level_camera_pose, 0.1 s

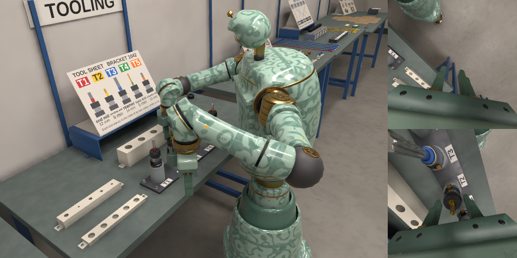R -113 637 1079, -1 100 -1, 66 0 -75, 52. L -34 537 659, 0 100 0, 4 0 -100, 30. Base. Camera 1602, -2 48 88, 100 4 0
R472659520499600499566500425052 L492634415500600500504500400030 B500500500

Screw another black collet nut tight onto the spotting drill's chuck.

R472659520499600499565500424052
